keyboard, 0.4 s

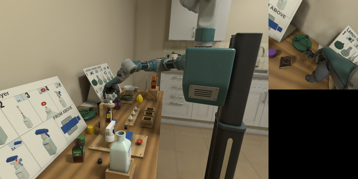R -131 309 896, 0 100 -1, -96 0 28, 49, tips 15 3 124, 15 90 125, 6 44 74, -10 40 67, -21 39 60. Base. Camera 420, 1 27 96, 100 -3 0

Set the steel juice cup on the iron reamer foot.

> a48 f1 w1
